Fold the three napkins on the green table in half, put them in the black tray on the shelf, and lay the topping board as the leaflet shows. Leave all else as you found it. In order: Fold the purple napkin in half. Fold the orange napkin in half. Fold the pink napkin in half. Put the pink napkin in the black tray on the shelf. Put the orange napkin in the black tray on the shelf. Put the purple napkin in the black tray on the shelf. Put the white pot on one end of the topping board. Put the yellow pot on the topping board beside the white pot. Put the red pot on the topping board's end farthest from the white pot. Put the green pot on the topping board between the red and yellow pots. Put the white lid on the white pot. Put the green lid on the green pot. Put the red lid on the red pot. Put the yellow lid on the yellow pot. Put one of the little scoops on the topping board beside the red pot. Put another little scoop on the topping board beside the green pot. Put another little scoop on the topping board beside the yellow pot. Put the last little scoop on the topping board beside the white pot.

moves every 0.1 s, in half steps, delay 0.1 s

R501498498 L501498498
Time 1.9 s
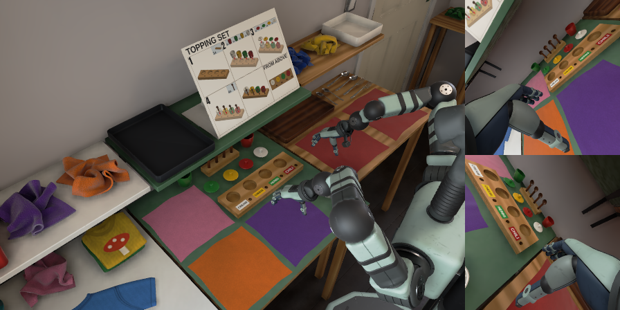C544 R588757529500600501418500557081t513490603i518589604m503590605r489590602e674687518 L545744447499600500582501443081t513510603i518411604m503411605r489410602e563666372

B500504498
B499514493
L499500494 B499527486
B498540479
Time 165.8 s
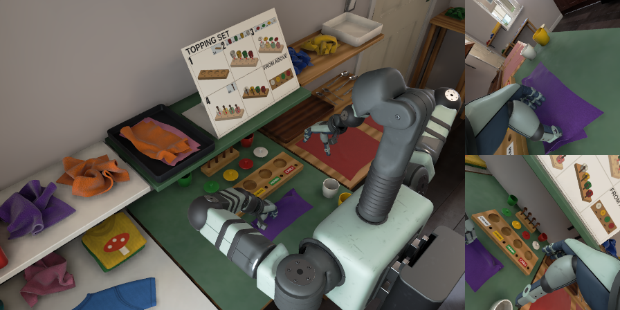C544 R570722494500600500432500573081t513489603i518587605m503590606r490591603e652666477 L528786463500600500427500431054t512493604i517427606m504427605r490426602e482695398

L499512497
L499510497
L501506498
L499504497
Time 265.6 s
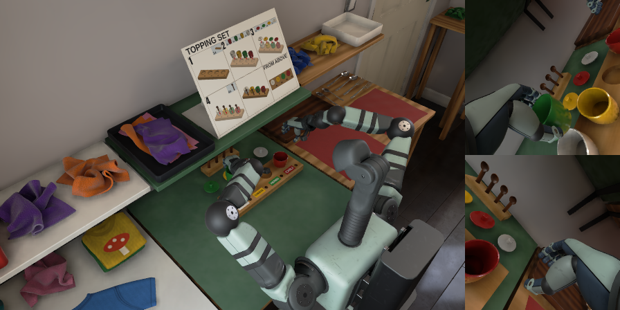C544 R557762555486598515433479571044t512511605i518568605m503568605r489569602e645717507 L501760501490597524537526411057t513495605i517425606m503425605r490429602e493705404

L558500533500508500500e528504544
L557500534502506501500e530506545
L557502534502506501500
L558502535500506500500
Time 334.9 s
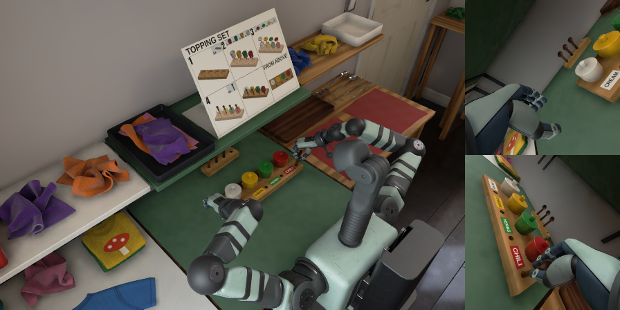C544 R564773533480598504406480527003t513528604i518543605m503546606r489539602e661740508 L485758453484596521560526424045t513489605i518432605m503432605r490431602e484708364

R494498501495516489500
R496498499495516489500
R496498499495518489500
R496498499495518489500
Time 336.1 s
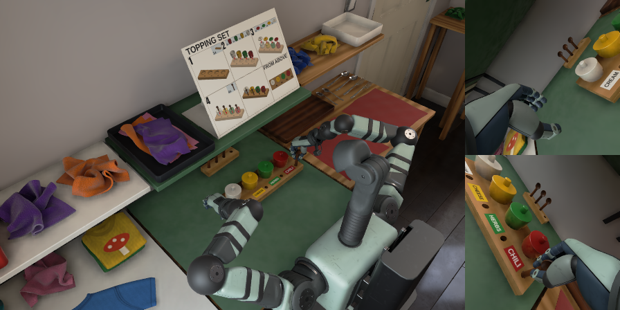C544 R562773534494600499414496551003t513529604i517543605m502546606r489539602e652729510 L485758453484596521560526424045t513489605i518432605m503432605r490431602e484708364

R501502498
hold
hold
R499502497
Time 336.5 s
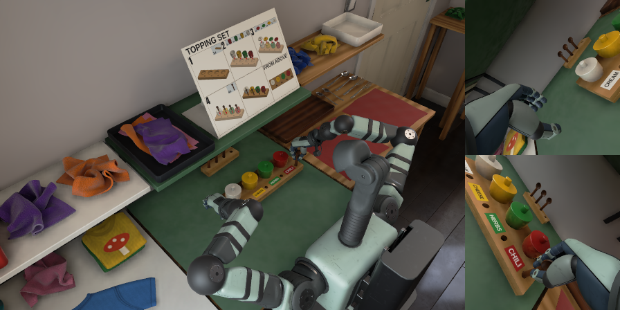C544 R562773534494600499414496550003t513529604i517543605m502545605r489539602e652729510 L485758453484596521560526424045t513489605i518432605m503432605r490431602e484708364

R499504497t498508498m501493497
Rt498509497i500496498
Rt498511497i500495498
Rt499513496i500495498m501492496
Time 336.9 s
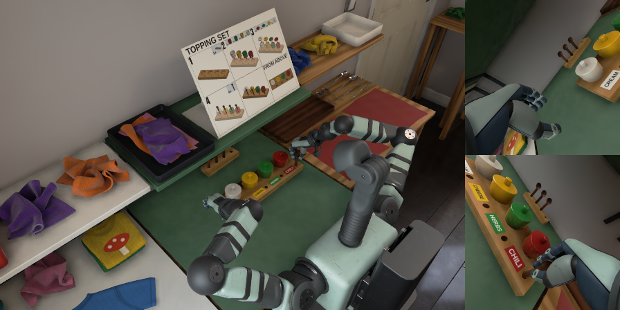C544 R562774534494600499414495550003t512528604i517542605m502545605r489539602e652729510 L485758453484596521560526424045t513489605i518432605m503432605r490431602e484708364

hold
hold
hold
R502502497t499509497i499497499m502493497
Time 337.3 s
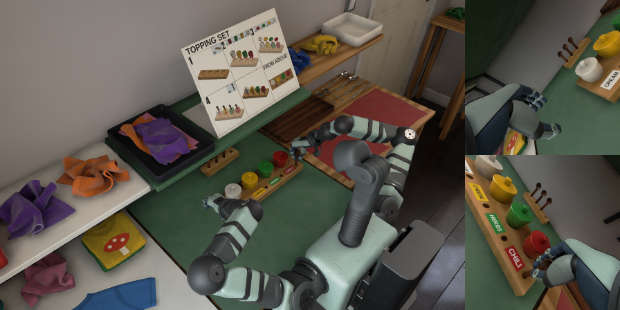C544 R562774534494600499414495550002t512529604i518541604m502545605r489539602e652729510 L485758453484596521560526424045t513489605i518432605m503432605r490431602e484708364

Rt500503499i500499500m501498499
R501500498t500499500i500501500m499500500
Rm499500500r500501500
Rt500499500i500501500m500501500r500502500
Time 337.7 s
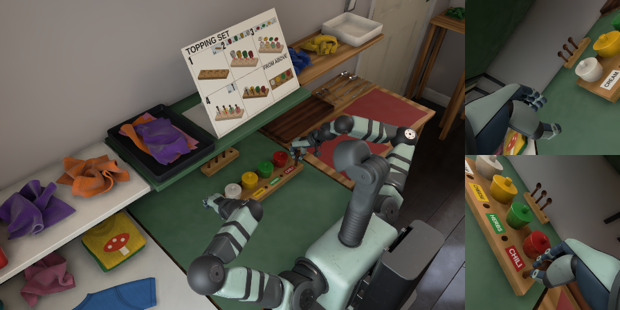C544 R562774534494600499414496550004t512528604i518542605m502546606r489539602e652729510 L485758453484596521560526424045t513489605i518432605m503432605r490431602e484708364

Ri500502500
Rt500497500i500504500m500503499r500504500
Rt500493500i500511500m500509499r500507500
Rt500492500i500512501m501511499r500510500
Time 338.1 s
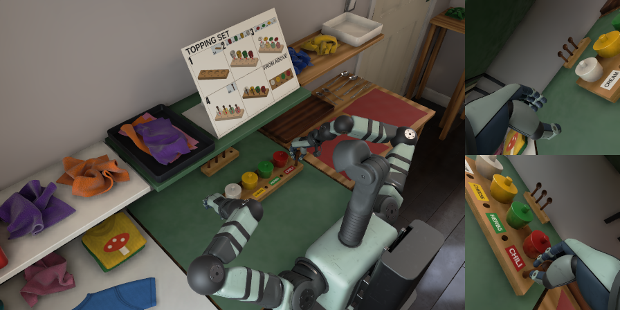C544 R562774534494600499414496550009t512526604i518545604m502549605r489542602e652729510 L485758453484596521560526424045t513489605i518432605m503432605r490431602e484708364

Rt500495500m501507500r500513500
Rt500499500r500510500
Rt500502500i500502500m501500500
hold
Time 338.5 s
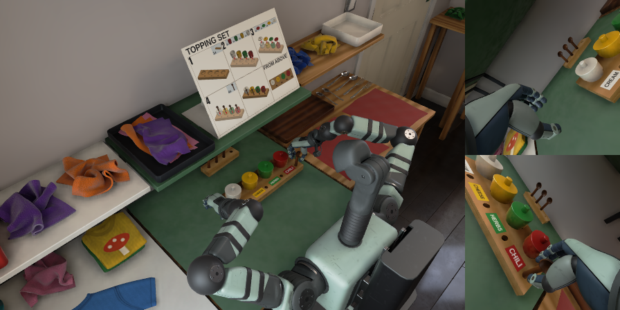C544 R562774534494600499414496550024t512520604i518556605m503557605r489555602e652729510 L485758453484596521560526424045t513489605i518432605m503432605r490431602e484708364

hold
hold
hold
hold
R501492498t500498500i500503500m500502500r500503500
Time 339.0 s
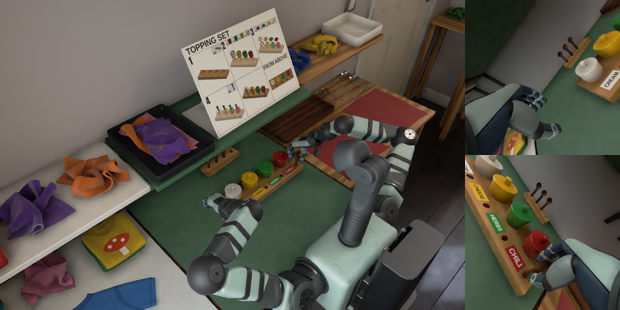C544 R562774534494600499414496550023t512522604i518556605m503557605r489557602e652729510 L485758453484596521560526424045t513489605i518432605m503432605r490431602e484708364

R501482498i500502500
R499472497t500495500i500505500m500505500r500505500
R499464497t500498500i500501500m500501500r500501500
R501458498t500496500i500504500m500504500r500504500
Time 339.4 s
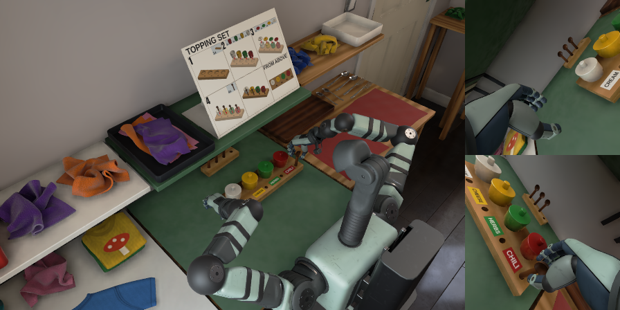C544 R562770534494600499414496550029t512519604i518560605m503560605r489561602e652728510 L485758453484596521560526424045t513489605i518432605m503432605r490431602e484708364

R501454498t500498500i500501500m500501500r500502500
R499454497t500495500i500505500m500505500r500505500
R499460497t500495500i500505500m500505500r500505500
R499474497
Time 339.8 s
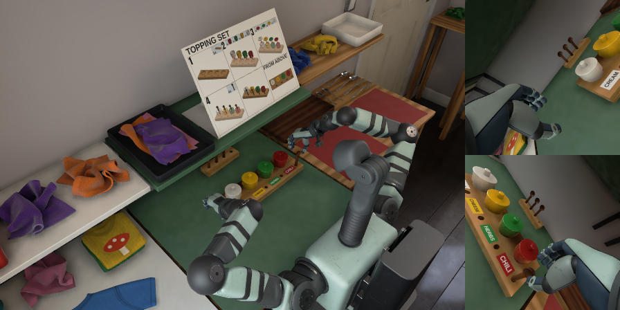C544 R562761534494600499414496551036t512515604i518563605m503564605r489564602e651723509 L485758453484596521560526424045t513489605i518432605m503432605r490431602e484708364

R501488498
hold
hold
R466500503507504507500
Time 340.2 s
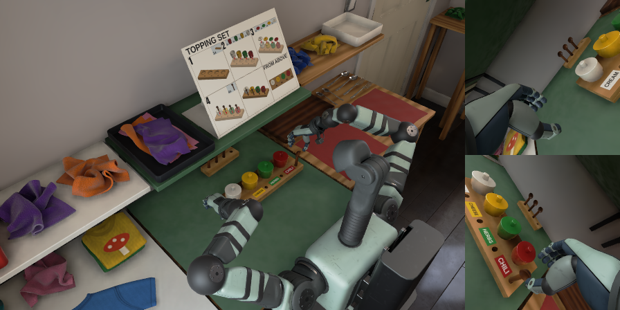C544 R562758534494600499414496551042t512512604i518567605m503567605r489567602e650722508 L485758453484596521560526424045t513489605i518432605m503432605r490431602e484708364

R431502508514510515500e461492514
R414502511516512516500e448486515
R414502511516510516500e442484513
R413506513516510516500e438488513
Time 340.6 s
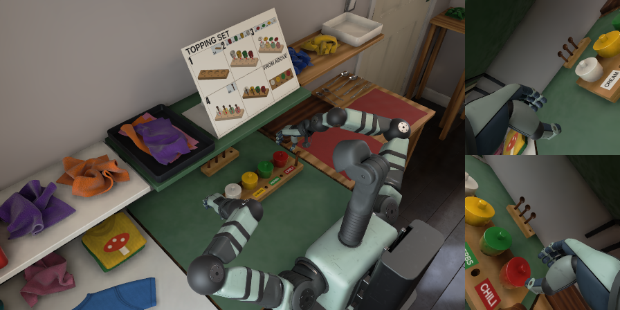C544 R548759536486599509418483555042t512512604i518567605m503567605r489567602e643720510 L484758453484597521560526424045t513489605i518432605m503432605r490431602e484708364

R410510514513508516500
R409518515511508515500
R411522516509506511500
R414528519508506510500
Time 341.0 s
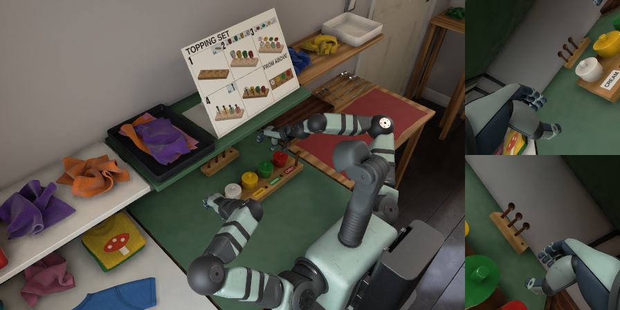C544 R528762540476595518424470558042t512512604i518567605m503567605r489567602e629717512 L485758453484596521560526424045t513489605i518432605m503432605r490431602e484708364

R415532521505506506500
R420534525504504505500
R424534525502504504500
R429528529502504501500
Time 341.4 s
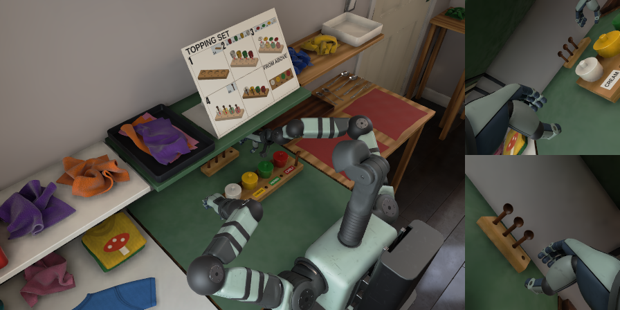C544 R509769545473594522427465559042t512512604i518567605m503567605r489567602e611719513 L484758453484596521560526424045t513489605i518432605m503432605r490431602e484708364

R432522531500504500500e421528494
R440516527498502499500
R451514518498502496500t501500500m500499500r501499500
R463510501498502496500
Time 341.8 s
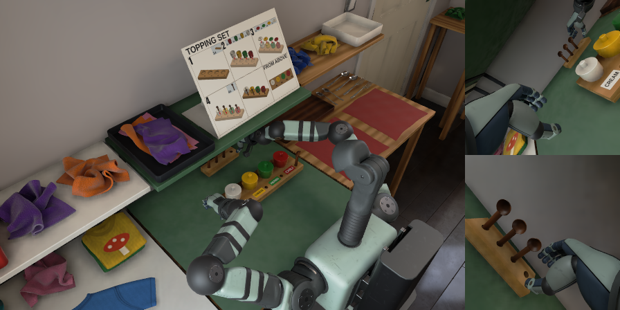C544 R495773551475594522428467561042t512512604i518567605m503567605r489567602e595723512 L484758453484596521560526424045t513489605i518432605m503432605r490431602e484708364

R469508486t500501500i500499500r500499500
R473504479498500499500t500501500
R474502477
R484502484
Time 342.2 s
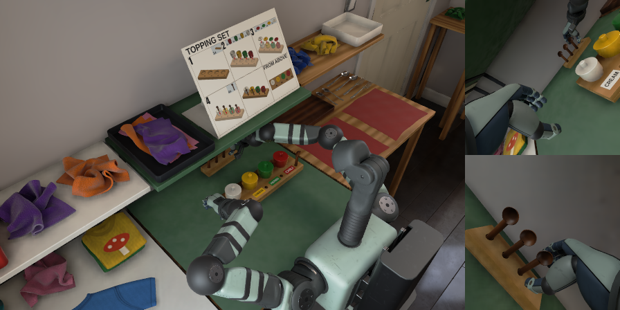C544 R488775548477595520428469562041t513513604i518566605m503566605r489566602e586725508 L484758453484596521560526424045t513489605i518432605m503432605r490431602e484708364

hold
hold
hold
hold
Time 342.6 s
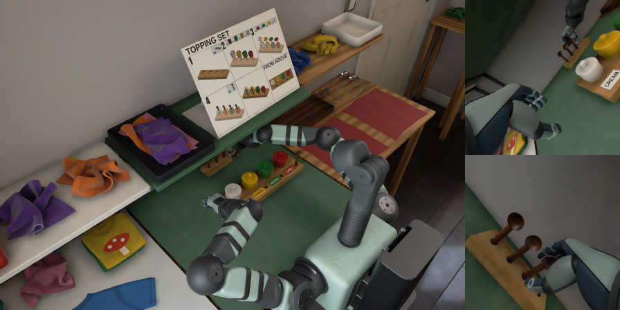C544 R487776547477595520428469562041t513513604i518566605m503566605r489566602e583725507 L484758453484596521560526424045t513489605i518432605m503432605r490431602e484708364

R502500501t500502500i500498500m500499500r500498500
R502502501t500505500i500495500m500495500r500495500
hold
Rt500504500i500495500m500495500r500495500
R503498499t500499500i499500500m500501500
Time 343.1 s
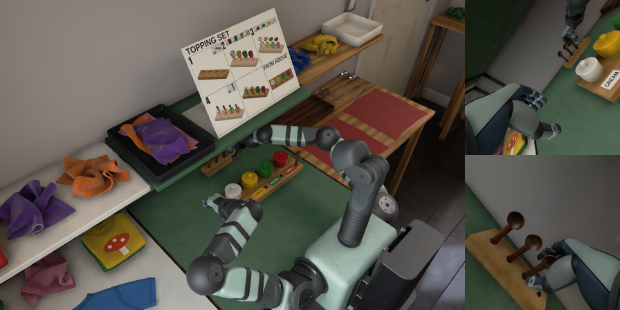C544 R487776547477595520428469562033t513516604i518562605m503562605r489563602e583726507 L484758453484596521560526424045t513489605i518432605m503432605r490431602e484708364

Rt500504500i500498500m500499500
Rt500501500m500499500
Ri500499500m500499500r500499500
Rt500506499i500496500m500498500
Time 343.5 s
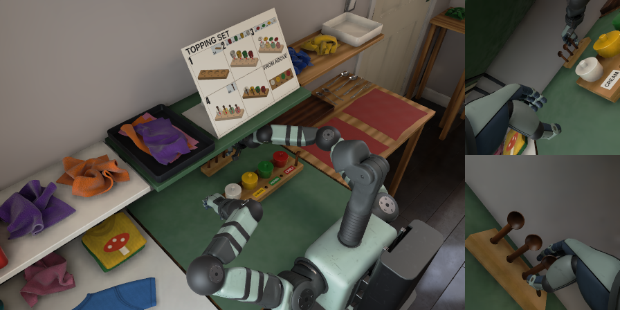C544 R487776547477595520428469562029t513519604i518559605m503561605r489560602e583726507 L484758453484596521560526424045t513489605i518432605m503432605r490431602e484708364

R504498501t500501500i500499500m500499500
Rt500502500i500499500
Rt500498500i500501500m500499500
Rt500499500
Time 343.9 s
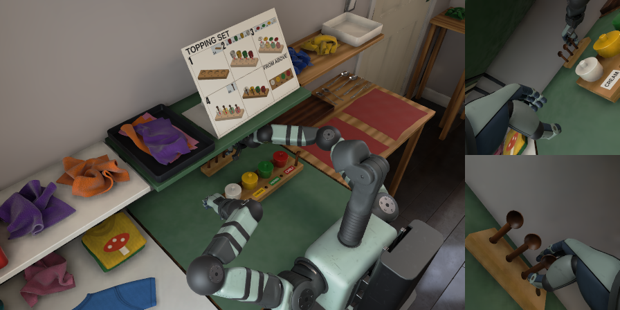C544 R487776547477595520428469562026t513520604i518558605m503559605r489559602e584726507 L484758453484596521560526424045t513489605i518432605m503432605r490431602e484708364

hold
Rt500503500i500497500m500497500r500497500
Rt500504500i500495500m500496500r500495500
Rm500496500
Rt500504500i500495500m500496500r500495500
Ri500495500m500496500r500495500
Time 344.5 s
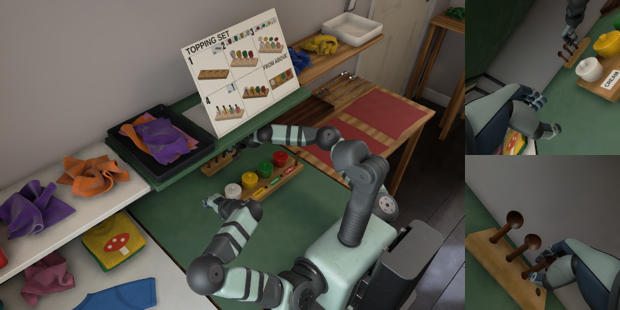C544 R487776547477595520428469562018t513524604i518554605m503555605r489554602e584726507 L484758453484596521560526424045t513489605i518432605m503432605r490431602e484708364

Rt500503500i500495500m500495500r500495500
Rt500503500i500495500m500495500r500495500
Rt500504500i500495500m500495500r500495500
Rt500499500i500499500m500495500r500495500
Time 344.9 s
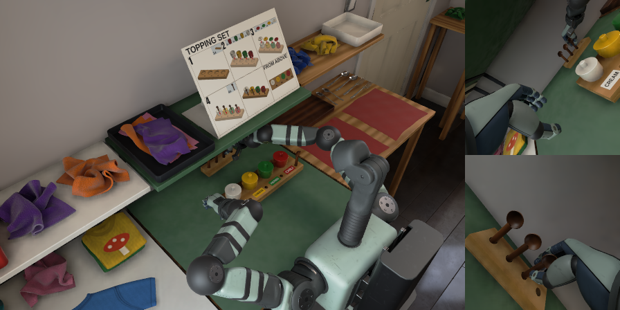C544 R487776547477595520428469562010t513527604i518549606m503549605r489548602e584726507 L484758453484596521560526424045t513489605i518432605m503432605r490431602e484708364

Rm500495500r500495500
Rm500495500
Rt500505499i500496499m500500499r500496500
Rt501511498i500493498m500500499
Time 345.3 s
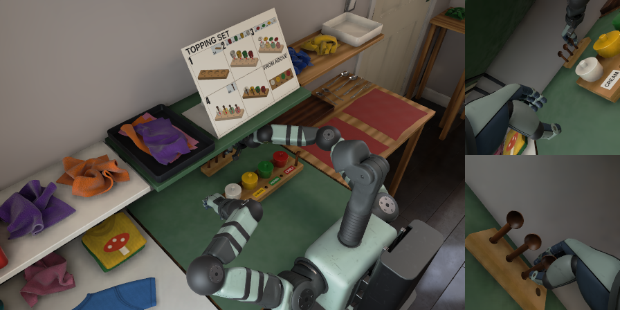C544 R487776547477595520428469562008t513525604i518548606m503544605r489543602e584726507 L484758453484596521560526424045t513489605i518432605m503432605r490431602e484708364

Rt501510498m500501499
Rt501509497m500499499
Rt501509497i499492497m500498499
Ri499491497m500497499r500499500
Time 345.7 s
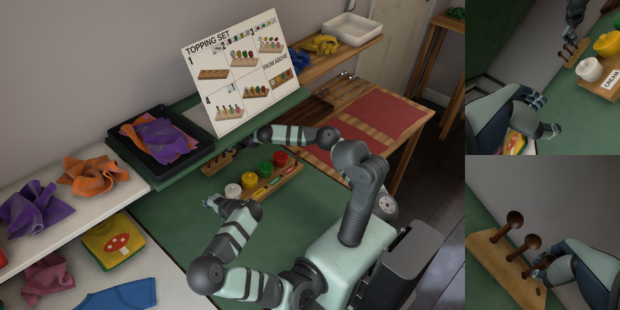C544 R487776547477595520428469562005t512529604i519548606m503545604r489541602e584726507 L484758453484596521560526424045t513489605i518432605m503432605r490431602e484708364

hold
hold
R501490498
R501482498
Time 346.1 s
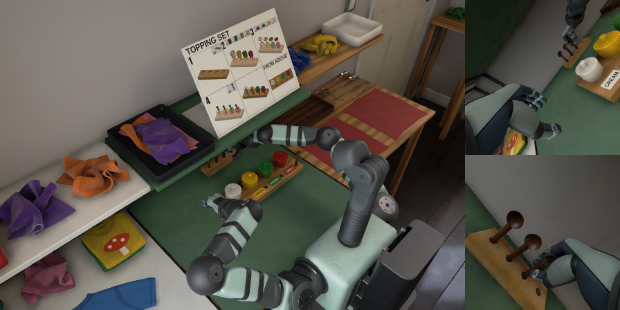C544 R487776547477595520428469562004t512528604i519547606m503544604r489540602e584726507 L484758453484596521560526424045t513489605i518432605m503432605r490431602e484708364

R501478498
R503478499
R503478499502500501500
R504480498504500505500
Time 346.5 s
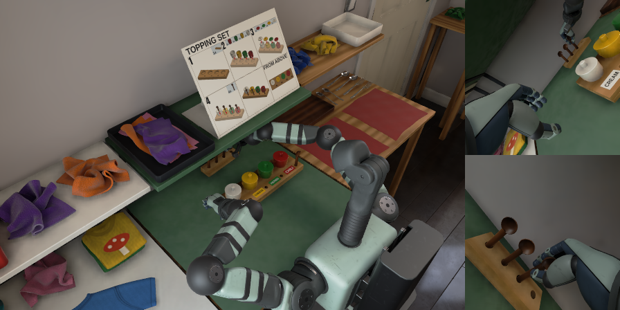C544 R487772547477595520428469562004t513529604i518544605m503546605r489540602e584724507 L484758453484596521560526424045t513489605i518432605m503432605r490431602e484708364

R505484496505500506500t501509498i499496499m501495498
R508486496505500506500
R513488492504500505500i499498499m501493497
R524490487502500504500
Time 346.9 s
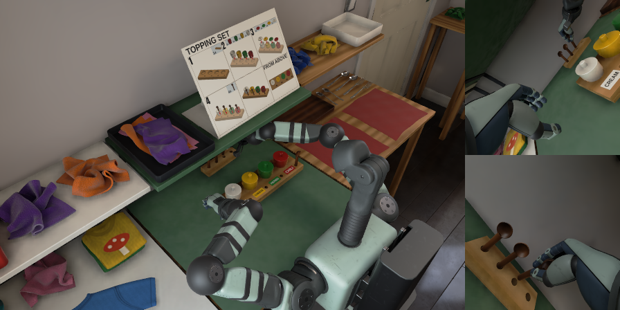C544 R488769547473593524429464561003t514530604i518543605m503547606r489540602e586722507 L484758453484596521560526424045t513489605i518432605m503432605r490431602e484708364

R544488479
R565484472e562486519
R575480472
R578476476
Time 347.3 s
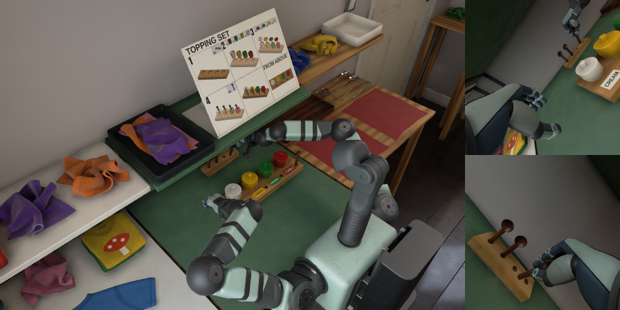C544 R498766542472593525430462561003t514530604i517543605m503547606r489540602e596719510 L484758453484596521560526424045t513489605i518432605m503432605r490431602e484708364

R575474479498500499500t499510497i500496499m501492496
R573474482498500496500t499511496i500496498
R569476484498500496500t499510497i500496499
R565478487497500498500t499511496i499496498
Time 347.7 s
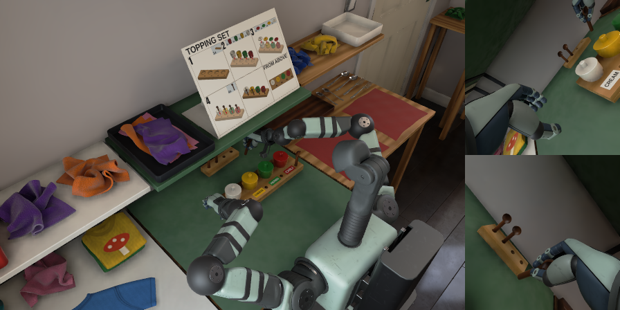C544 R514761538473593524429464561002t514530604i518543605m504547606r489540602e611715511 L484758453484596521560526424045t513489605i518432605m503432605r490431602e484708364

R562478487497500498500t499507497i499499499
R560480488
R554484481498500496500i500499500
R549490475t499508498
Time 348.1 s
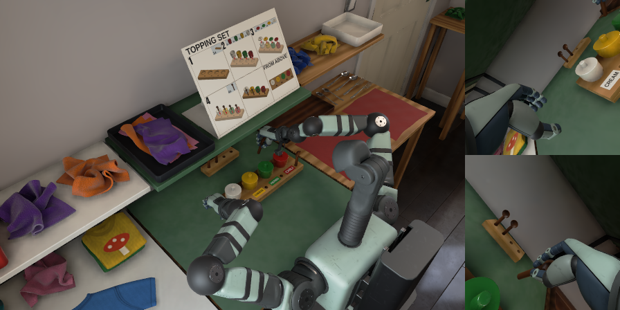C544 R527757536474594523429465561003t513529604i517543604m504547606r489540602e624714511 L485758453484596521560526424045t513489605i518432605m503432605r490431602e484708364

R549496464496500495500e536504498
R551502455495500494500
R550508452495500494500
R545512456496500495500t499510497i499497499
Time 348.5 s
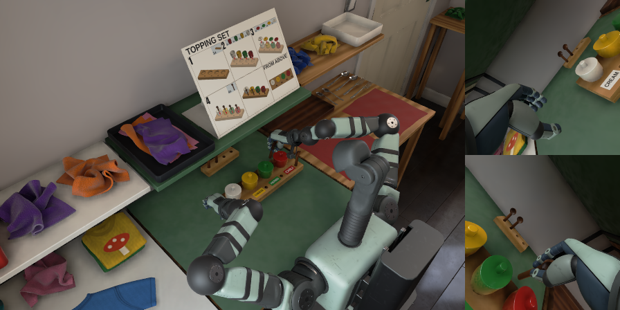C544 R537757528477595520428470562003t513529604i518543605m504547606r489540602e632714510 L485758453484597521560526424045t513489605i518432605m503432605r490431602e484708364

R535514463496500495500
R527518472496500495500m500492495
R519524479t499508498i500499500m500492496
R516526484497500498500
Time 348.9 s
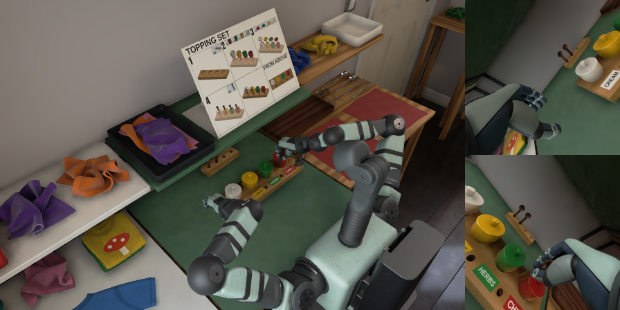C544 R545761521480597517427474563003t513529604i517543605m503547605r489540602e637714508 L485758453484596521560526424045t513489605i518432605m503432605r490431602e484708364

R512530486t499508497i500499499
R510532490498500499500
R505522493
hold
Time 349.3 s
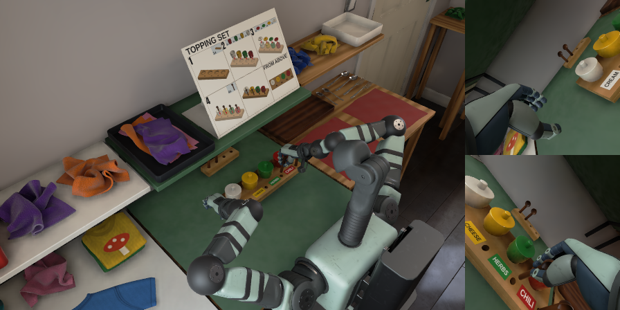C544 R547767518481597516427475563003t513529604i518543605m503547606r489540602e638715509 L485758453484596521560526424045t513489605i518432605m503432605r490431602e484708364

hold
hold
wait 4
R499500497498506496500
R497502498496512495500t498508498i500499500m501492496
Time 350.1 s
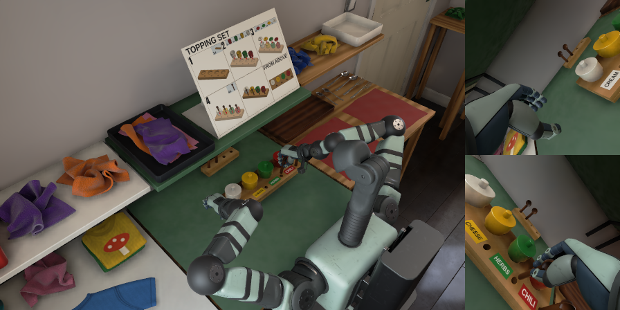C544 R547768518481597516427475564003t513529604i518543605m503547606r489540602e638716510 L485758453484596521560526424045t513489605i518432605m503432605r490431602e484708364

R497504498495514494500
R498504499495516494500
R498504499495516494500
R497504498495516494500
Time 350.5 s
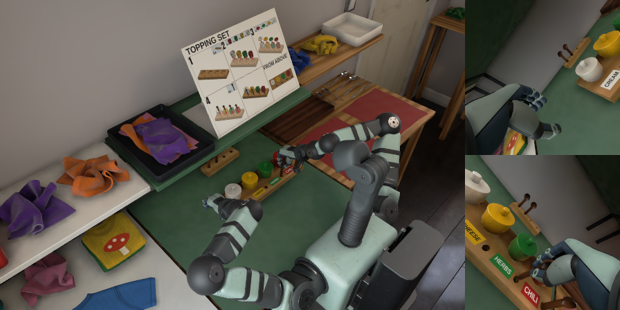C544 R546769518487598514433481571003t513529604i518543605m504547606r489540602e631711508 L484758453484596521560526424045t513489605i518432605m503432605r490431602e484708364

R497504498495514494500t498510496m500491495e469476486
R499502497496514495500
R501500498
Ri500498499
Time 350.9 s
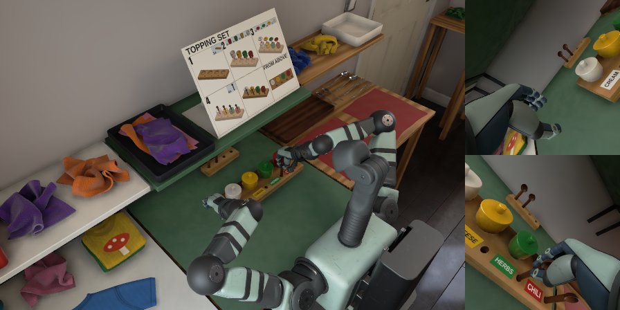C544 R546770518493599511440487579003t513529604i518543605m503546605r489540602e625706505 L484758453484596521560526424045t513489605i518432605m503432605r490431602e484708364

R501500498500500500500t498510497
hold
Rt498511496
R501500498e498494496
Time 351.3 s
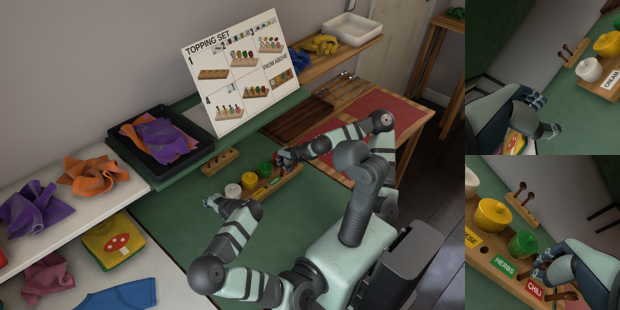C544 R546770518493599511441487580003t513529604i518543605m503546605r489540602e624706505 L485758453484596521560526424045t513489605i518432605m503432605r490431602e484708364

R501504498e498490492
R501506498t498511496i499498499m501491495e497490493
R501506498498500499500t498512496m501490495e496494495
R500504500i499497499m501491495e497496498
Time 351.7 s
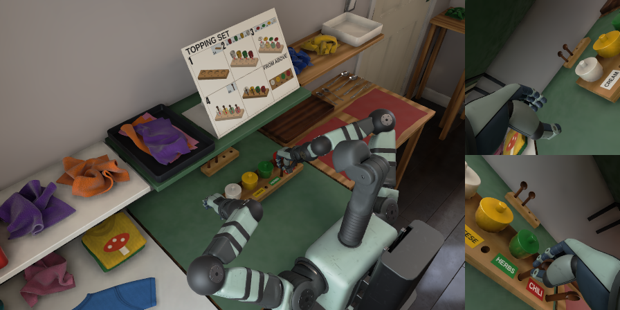C544 R546771518493599511441487580003t513530604i518543605m503546605r489540602e624704504 L485758453484596521560526424045t513489605i518432605m503432605r490431602e484708364

R501504498m500492496
R501502498
hold
Rm500490494
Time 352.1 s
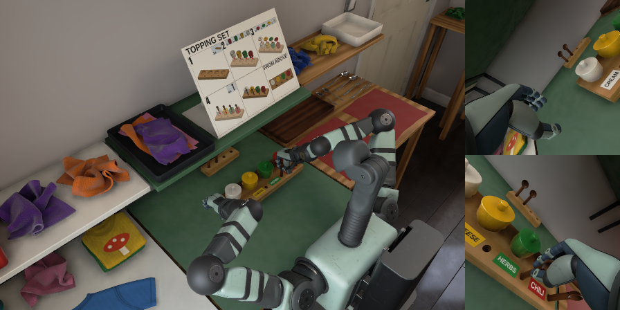C544 R546772518494599510441488580003t512530604i517543605m504547605r489540602e624704504 L484758453484596521560526424045t513489605i518432605m503432605r490431602e484708364

hold
hold
R503502499
R503506499499500502500
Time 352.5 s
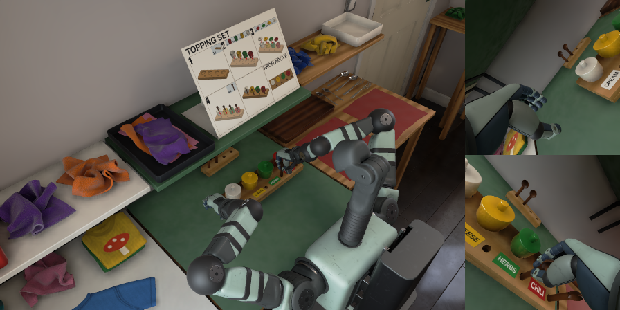C544 R545772518494599510441488580002t513530604i517543605m502546604r489540602e624704504 L484758453484596521560526424045t513489605i518432605m503432605r490431602e484708364

R503508499
R504508501499500502500
R504508501498500503500
R503508499
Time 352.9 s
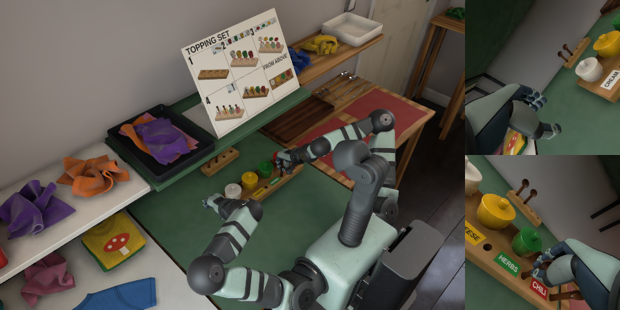C544 R546773518493599510441488580002t513530604i517543605m501546604r489540602e624705504 L484758453484596521560526424045t513489605i518432605m503432605r490431602e484708364

hold
R503504499
hold
hold
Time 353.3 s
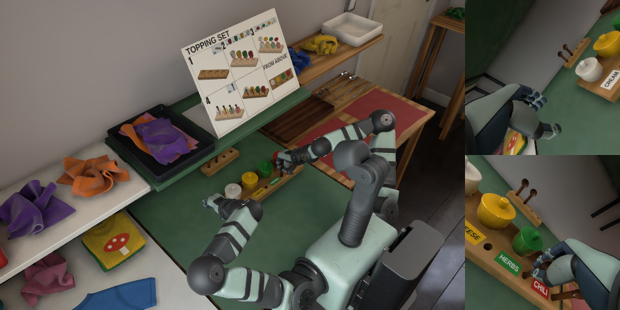C544 R546774518492599509441488580002t513530604i517543605m501546604r489540602e625706505 L485758453484596521560526424045t513489605i518432605m503432605r490431602e484708364

R503502499
R503500499t498508497i500498499m502492496
Rt499503499i500499500m501497499
Rt500499500i500501500m500501500
Rr500501500
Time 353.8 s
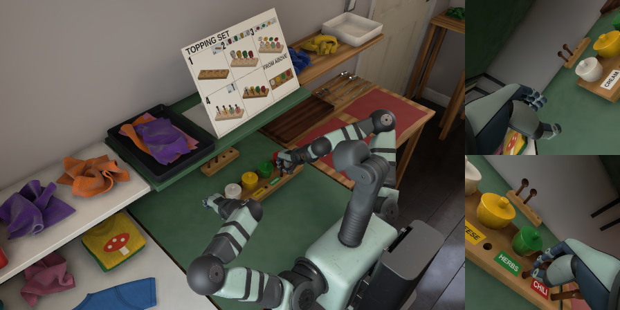C544 R546774518492599509441488580003t513529604i517543605m502546605r489540602e625706505 L484758453484596521560526424045t513489605i518432605m503432605r490431602e484708364

Rt500499500i500501500r500502500
Ri500502500m500501500
Rt500497500i500504500m500503500r500504500
Rt500493500i500511500m500508500r500507500
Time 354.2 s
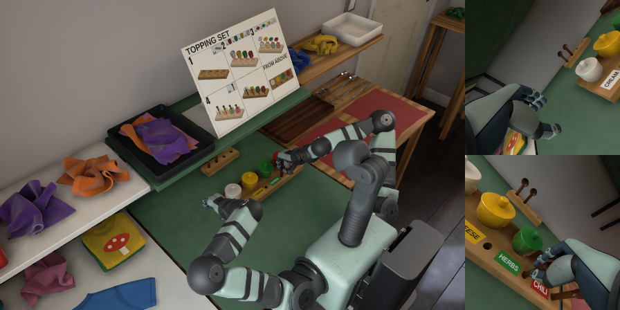C544 R546774518492599509441488580006t513528604i517545605m501548605r489542602e625706505 L484758453484596521560526424045t513489605i518432605m503432605r490431602e484708364

Rt500492500i500512500m501509500r500511500
Rt500495500i500508500m501506500r500512500
Rt500499500m501502500
Rm501500500r500506500
